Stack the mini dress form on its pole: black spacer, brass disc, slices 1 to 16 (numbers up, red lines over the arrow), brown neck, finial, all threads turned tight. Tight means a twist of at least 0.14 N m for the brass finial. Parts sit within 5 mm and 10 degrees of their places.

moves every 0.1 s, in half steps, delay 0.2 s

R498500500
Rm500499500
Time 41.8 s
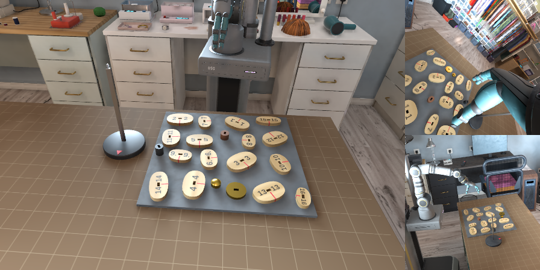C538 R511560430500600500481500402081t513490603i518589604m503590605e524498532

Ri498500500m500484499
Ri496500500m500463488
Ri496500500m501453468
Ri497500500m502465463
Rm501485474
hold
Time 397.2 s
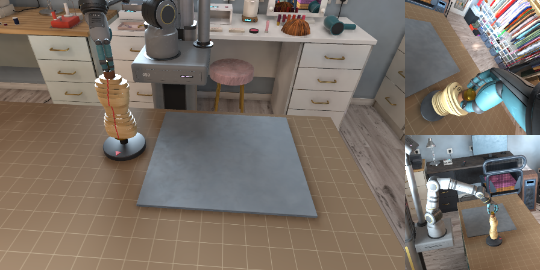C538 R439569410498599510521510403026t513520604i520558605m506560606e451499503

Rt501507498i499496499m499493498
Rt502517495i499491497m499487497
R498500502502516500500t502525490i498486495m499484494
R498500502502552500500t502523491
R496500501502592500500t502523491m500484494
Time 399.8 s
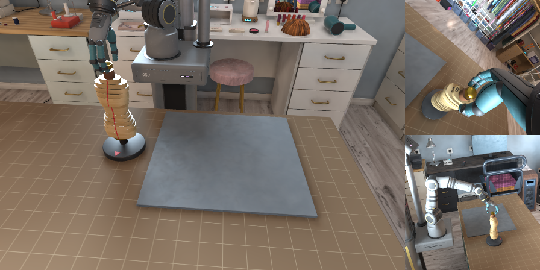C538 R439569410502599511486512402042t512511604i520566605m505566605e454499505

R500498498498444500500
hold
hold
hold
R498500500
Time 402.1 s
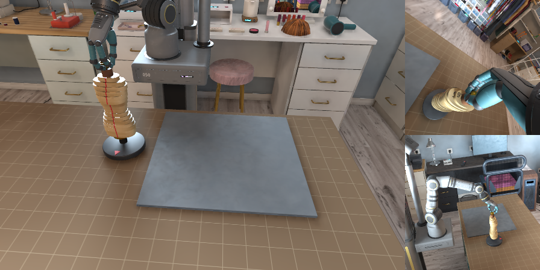C538 R440570409506599510448512415000t516537600i519545602m505551603e455499504

Rt500507497i499494498m500495499
Rt499504499i499495499m500497500
Rt499500501i500497500m499498501
Rt499497502i500498500m499499501
R497500503500500500500t499496502
R497502503500496500500t498490503i500505501m500505501
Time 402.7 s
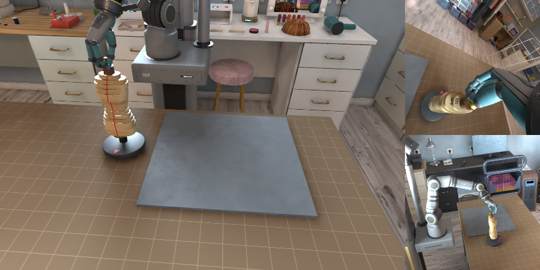C538 R439569409506599508439510421000t515538601i519546604m505548604e454499503

R497502505500490498500t498481503i501514501m500513501
R497502505500480498500t498476503i502518501m500513501
R497502505500470500500t496475502i500515500m500513500
R497502503500456500500t495478501
R500498500500444500500t497490500
R500498498500438500500t499499500
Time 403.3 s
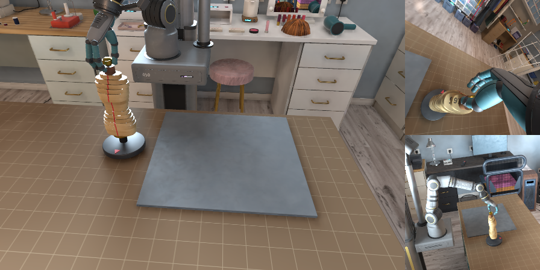C538 R439570410506599509448511415037t514515604i520564605m505564605e455499504

R500498498500434500500t500503500
R498498498498434500500t501503500
R500498498498430500500
R500498498500428500500
R500498498500430500500
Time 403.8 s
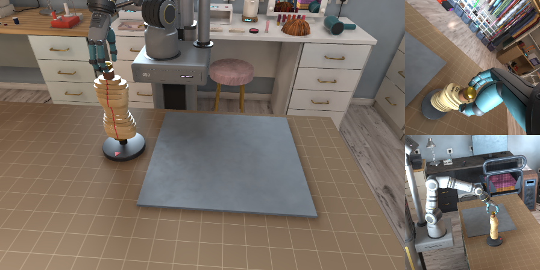C538 R439569410502599511481511402042t512511604i520566605m505566605e454499505

R498498498500448500500
hold
hold
hold
R500500500
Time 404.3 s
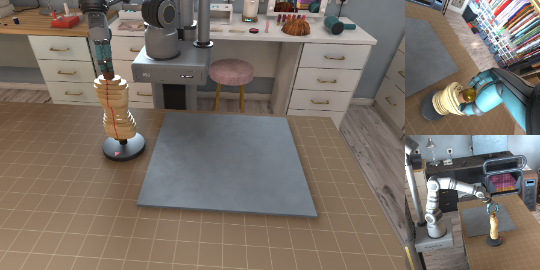C538 R439569409498599511521511403042t513512604i520566605m505566605e451500502

hold
Rt500504500i500496500m500497500
R500502498t500509500i500491500m500491500
R500504498t500512500i500488500m500488500
Rt500511500i500489500m500489500
Rt500501500i500501500m500499499
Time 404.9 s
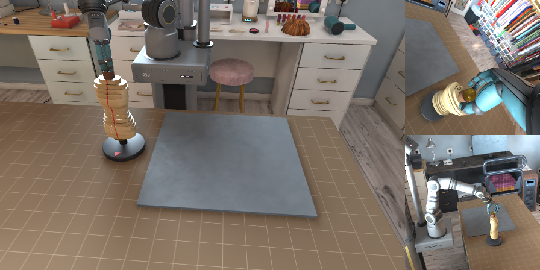C538 R439569409498599511522511403031t513517604i520560605m505561605e451500502

Rt501506498i499499499m500496498
Rt502516494i499494497m500492496
Rt502520492i499491497m500489496
R498500502500512500500t501517493
R498500502500548500500t501519493i499489497m499485495
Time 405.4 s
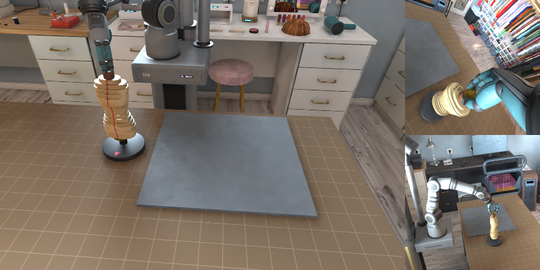C538 R439570409498599510522511403018t513526603i520555604m505559605e451500502

R496500499500588500500t501513496i499492498m499487496
R496500501502618500500t502516495i499491498m499486496
R494500501500634500500t504519493i498491498m500484495
R492500500498622502500t503519492m500484494
R490500500498586502500t502519492i499494498m499481493
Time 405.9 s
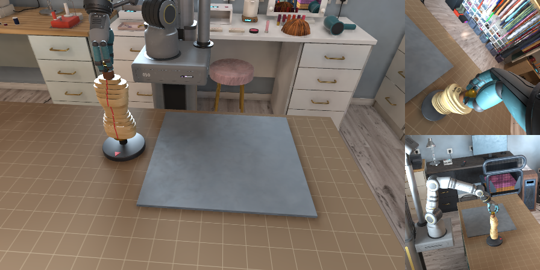C538 R440570409502599512481512403014t513528603i520550604m505559605e454499504

R492500500498548502500t500514494i499495499m498485496
Ri499494498
Rt500506498i499493498
Rt498486506i501504502m501505503
Rm501506503
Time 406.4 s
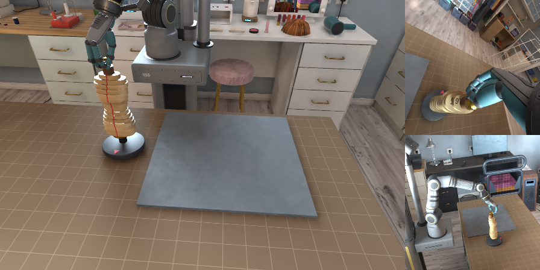C538 R439569409507599508440511421000t515542599i519548604m505547602e455499503

Rt498488504m501506503
Rt496488503m500502501
Rt495487503
R498500500t494486503m500499500
Rt494487502m500499499
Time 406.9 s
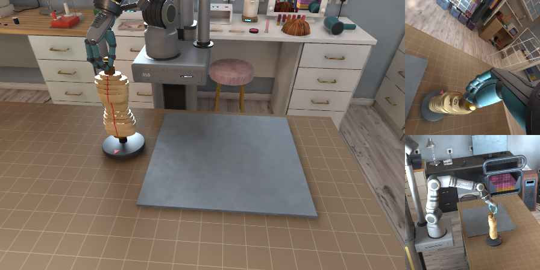C538 R439569408507599508439511421006t516534603i520551606m505553606e455499503

Rt493489501
Rm499494498
Rt500503499i500499499m499492497
R499498504t503506499m499491497
Rt503501500i500504499m499496497
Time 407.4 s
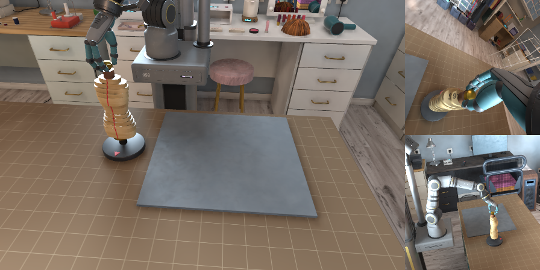C538 R439569408507599508440511421023t509520605i520553606m506558607e454499502

R499496504t503494500i500511499m499502497
R499494504t502486499i501517499m499509497
Rt501486499i500519499m499511497
Rt500492500i500509501m500511499
Ri499502501m500505501
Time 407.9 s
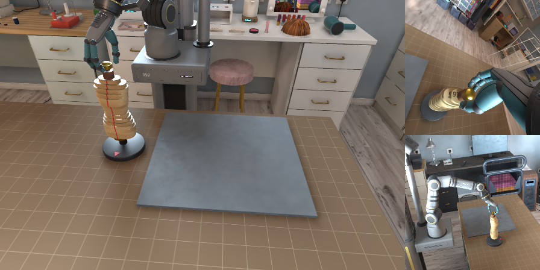C538 R439569409507599508439511421044t513511604i521569604m505566604e455499503

Ri500497501m501501502
Ri500498500
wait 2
R498498500t500496500i500504500m500504500
R498494500t500490500i500510500m500510500
R498480500
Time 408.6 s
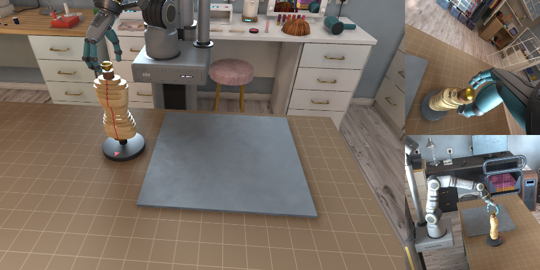C538 R439569409507599508439511421052t513507605i520572605m506572605e455499503

R500464502
R500448508
R502438521
R506434548
R511432572
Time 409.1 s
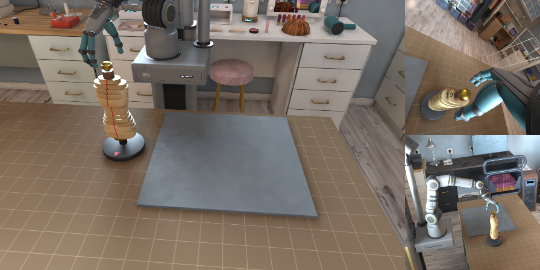C538 R439562410507599508439511421070t513498605i520580605m506581605e456499505

R512442580
R512454570
R508472547
hold
hold
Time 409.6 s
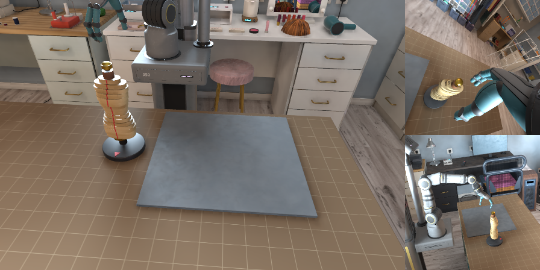C538 R441552421507599508439510421070t513498605i520580605m506581605e461498516

hold
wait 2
R497502493500492500500t500505500i500494500m500495500
R496506489500482500500t500510500i500489500m500489500
R494510482500472500500t500511500i500488500m500488500
R494512478500466500500t500510500i500495500m500494500
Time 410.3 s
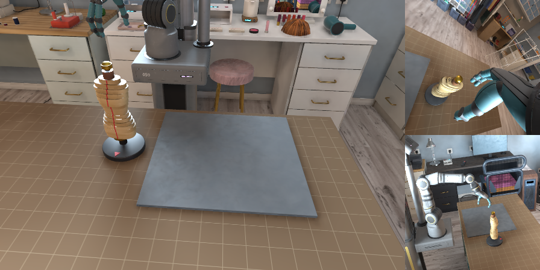C538 R442551423507599509440511420064t513501605i520577605m506578605e463498519

R493514476500462500500t500503500i500496500m500495500
R493514474500460500500t500503500i500497500
R493516474500458500500
R493516474500458500500t500512498i499494499m500494498
R493516474498458500500t500501500i500499500m500499500
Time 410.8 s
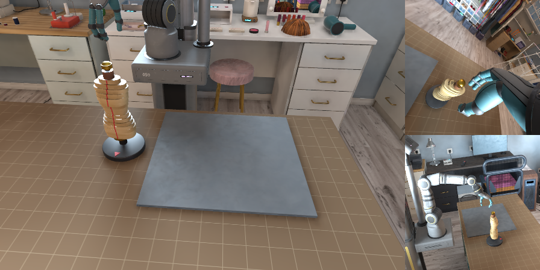C538 R441553420505599510458511410044t513510605i520567605m506567606e461498517

R493516474498460500500i500501500m500501500
R493514474498460500500
R493516474500460500500t500498500
R495516476500458500500
R493516476500458500500
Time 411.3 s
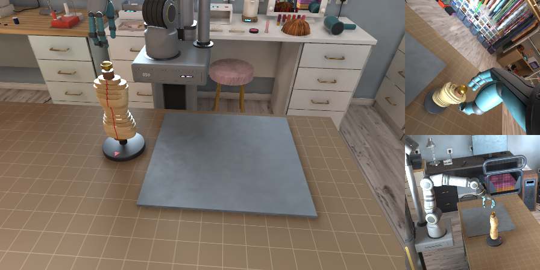C538 R440557415502599510486510402040t513513605i520566605m506566605e457498511

R495514476500458500500
R493516476500460500500
R494528478500466500500
R495542483500474500500
R498552489500484500500
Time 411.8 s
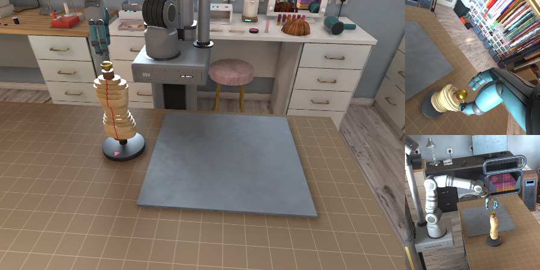C538 R439559410498599511513511401041t513512605i520566605m506566605e454499505

R497554493
R498538498
hold
R500508500
hold
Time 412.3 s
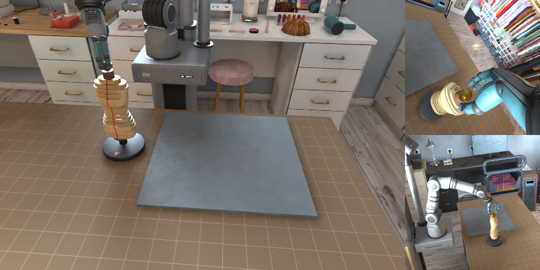C538 R438568408497599511522511403041t513512605i520566605m506566605e452500501

hold
hold
R501502496t500506500i500495500m500495500
R503504495t500512500i500489500m500489500
Rt500512500i500488500m500488500
Rt500502500i500498500m500499500
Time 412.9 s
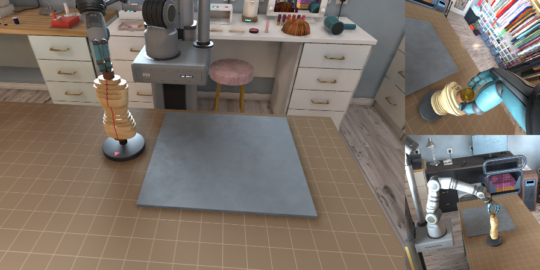C538 R438569408497599511522511403031t513517605i520561605m506561605e452500501

Rt501510497i499496499m500496498
Rt502520493i499492497m499492496
Rt502522492i499491497m499490496
R498500498500506498500t502523491i499491497m499490496
R498500498500540500500t502524491m500489496
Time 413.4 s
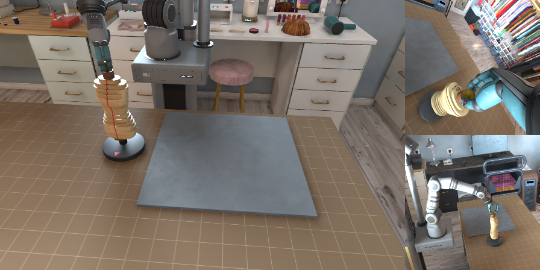C538 R439569408497599511522511403019t513523604i520554605m505556604e452500501

R497500497500580500500t502523491
R497500497500614500500i498491497
R497500497500630500500t504523491
R495498497498626500500
R493498496496592501500t511522492m499487495
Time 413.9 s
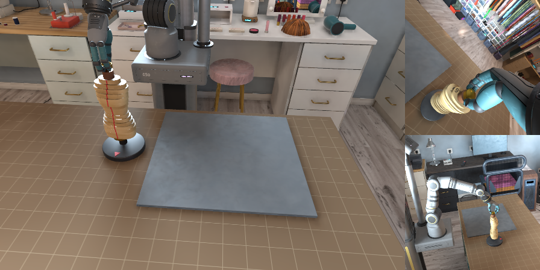C538 R439569408503599512476512404018t507525603i520553604m506558605e454499503

hold
R492498498498524502500t515522492m498486495
hold
Rt517523491
hold
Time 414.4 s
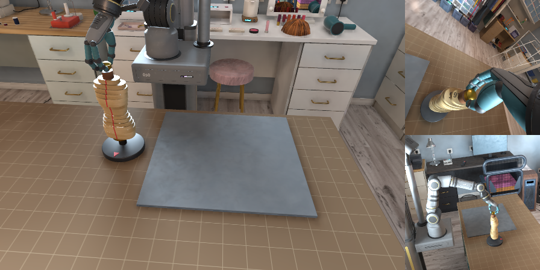C538 R439569407506599508441510420018t505525603i520552604m505558605e455499502

R495498503t508523490i498491497m500482493
Rt499516494i499492498m500482493
Rt494509496m500489496
Rt494509497i500494498
Rt494508497m499491497
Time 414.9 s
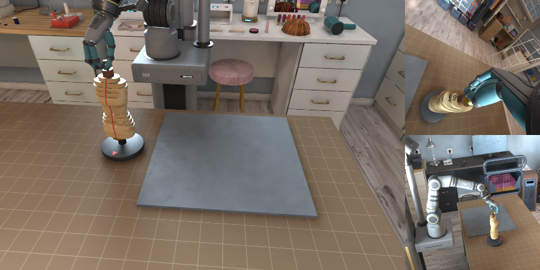C538 R438569407506599508440510421000t522540599i519547603m505551604e455499502

Rt493505499i500495499m500492497
Rt494503499i499496499m500493497
Rt494492503i500504501m500501500
Rt491477505i501515502m500512501
R499500504t491472505i501515502m500516501
R499500504t491469504i500516501m500514501
Rt492473500
Rt497490500
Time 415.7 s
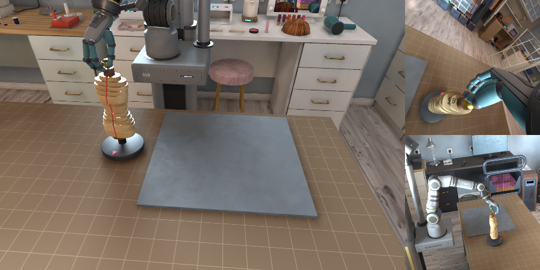C538 R439569408506599508440510421028t516522604i520561606m505564605e455499502

Rt500499500
Rt501504501
Rt501504500
hold
hold
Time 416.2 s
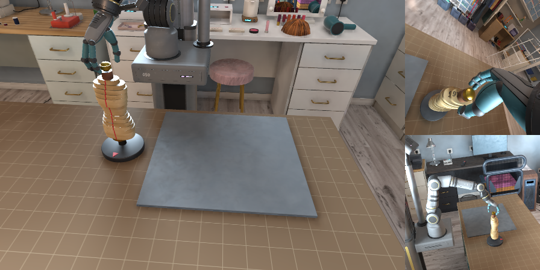C538 R439569408507599508440510421048t512508605i520569606m505568606e455499502

R498500502
R497498503
R495498505500494500500
R497498503500476500500
R498498502500456500500
R500500502500436500500
R500500500500424500500
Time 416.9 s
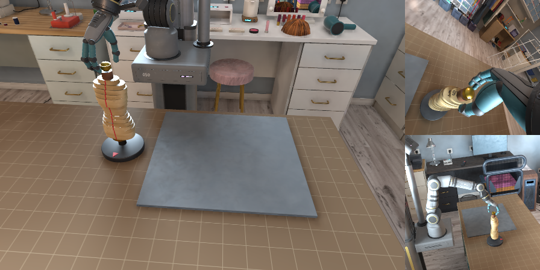C538 R438569408506599508442510419046t512510604i520569606m505568606e455499503

R500500500500418500500
R498498498500414500500
R498498498500410500500
R498498498498416500500
R500500498498440500500
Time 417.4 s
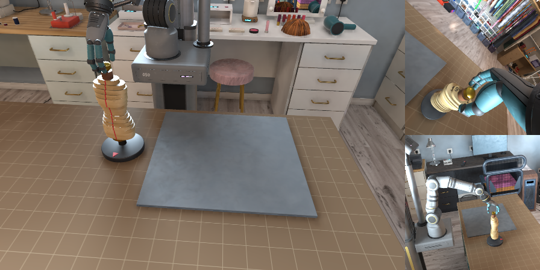C538 R438569409502599511485511402046t512510604i520569606m505568606e454499504

R500498498498466500500
hold
hold
hold
hold
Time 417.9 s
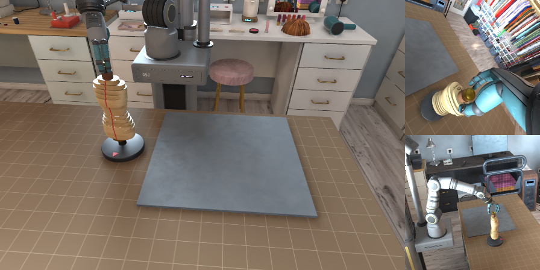C538 R438569409498599510522511403046t512510604i520569606m505568606e452500501

R495504493t500504500i500496500m500495500
R494506489t500510500i500490500m500490500
R494508489t500512500i500488499m500488499
Rt500511500i500487499m500488499
Rt500509500i500494500m500495500
Rt500498500m500496500
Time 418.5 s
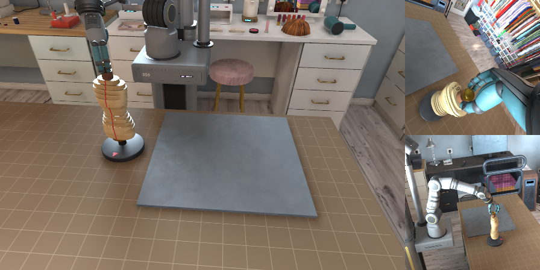C538 R438569407498599510522511403026t512520604i520558605m505558605e452500500

Rt501509498i500496499m500497499
Rt502519494i499491497m500492497
Rt503527489i498488495m500489494
Rt503526490
Rt504527490i498486496m499488495
Ri498486496
R500498498500506500500
R498500500500538500500
R498500500500570500500
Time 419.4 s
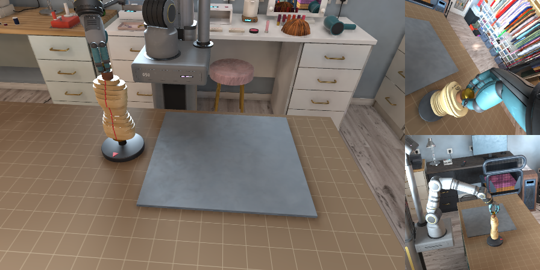C538 R438570407498599510522510403019t512522604i520554605m505553605e452500499

R498498500500570500500
hold
R498498500500524500500t510525491i498488496
hold
R498498498500504500500t512523492m500489495
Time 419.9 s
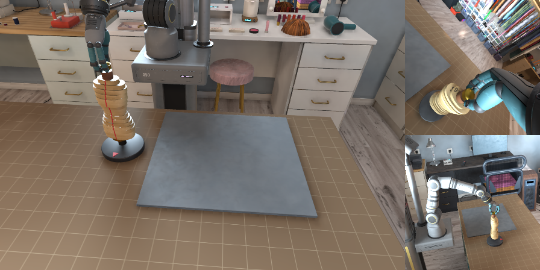C538 R438570407501599510490510401018t507523604i520553605m505554605e454499502

Ri498489496
R498498500500504500500t513522492m500490496
R498500500500524500500
R498498500500544500500
R498498500500544500500
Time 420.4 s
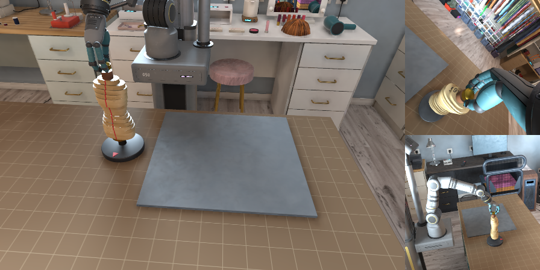C538 R438570407502599510486510402018t510523604i521553605m505554605e454499502

R496498499
Rt508524491i497489496m500488495
hold
hold
hold
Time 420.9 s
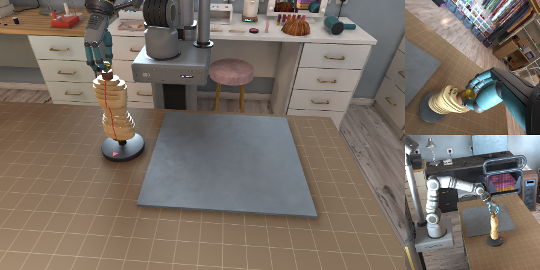C538 R438570407504599509468510406018t511523604i521553605m506554605e455499503

R496500499502524500500
R496500499502544500500
R496500499502546500500
Rt511524491
hold
R496498501500508500500t514524491
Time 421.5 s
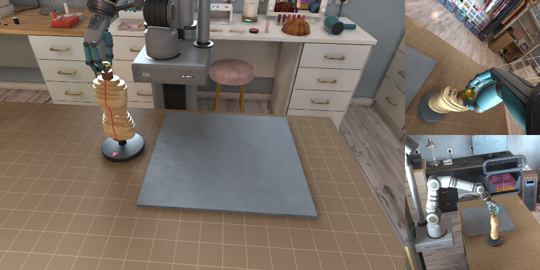C538 R438570407505599509453511413018t509523604i521552605m506555605e455499502

hold
hold
hold
R500500498500496500500t510518494i497491497m499491496
R500500498500492500500t504506499i499497499m499497499
Rt500499500i500501500m500501500
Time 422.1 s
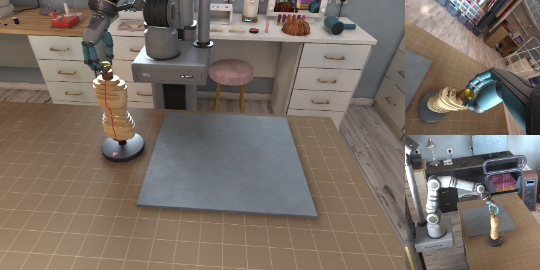C538 R437570407506599509449510415018t510523604i521553605m506554605e455499502

Rt500499500
R500498498t501499500i500502500m500502500
R500496498t501498500i500502500m500502500
Rt502495500i500506500m500506500
Rt503490500i500511500m500510500
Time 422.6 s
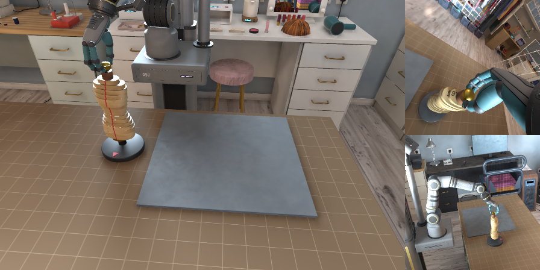C538 R438570407505599509452510413024t509520604i521556605m506556605e455499502

Rt502490500i499511500m500510500
Rt501494500
Rt501498500m499503500
hold
Rt501499500i500502500m500502500
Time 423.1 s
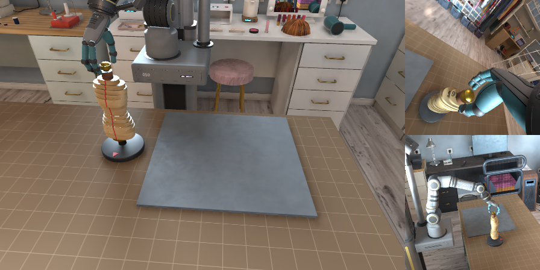C538 R438569407505599509452510413046t512510604i520568605m506568605e455499502

R500498500t500494500i500507500m500507500
R500494500t500489500i500512500m500512500
R500480500t500490500
R500464502
R500448508
R502438521
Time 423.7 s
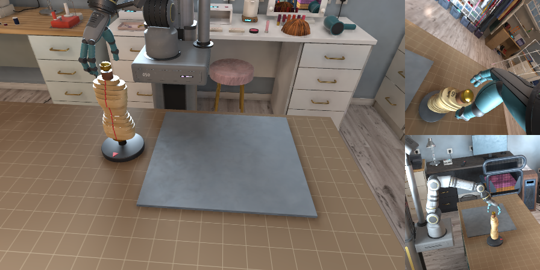C538 R438567407505599509452510413068t512499604i520580605m505580605e455499503

R506434548
R511434572
R514442581
R514454570
R508472547
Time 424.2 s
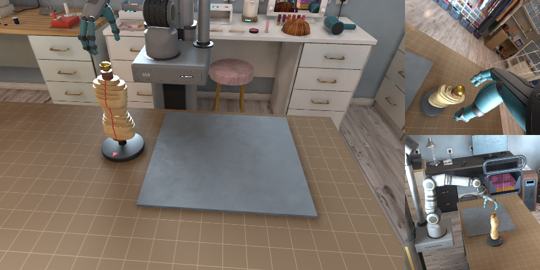C538 R439556414505600508452510413070t513498604i520580605m505580605e456498510

hold
R500494508
hold
hold
hold
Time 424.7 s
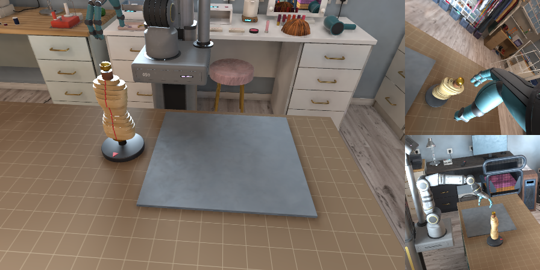C538 R440552422505599509452510413070t513498604i520580605m505580605e458498520

hold
hold
hold
hold
hold
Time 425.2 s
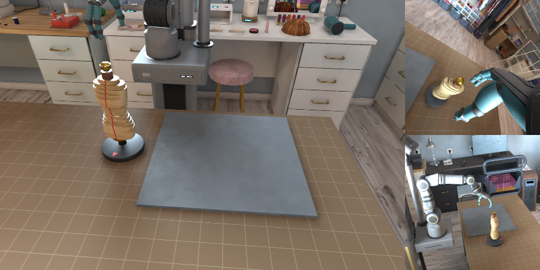C538 R440552422505599509452510413070t513498604i520580605m505580605e458498519

hold
hold
hold
hold
hold
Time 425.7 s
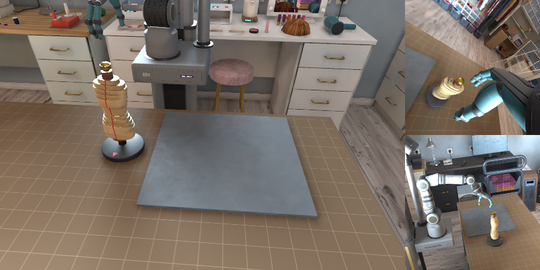C538 R440552422505599509452510413070t513498604i520580605m505580605e458498519

done
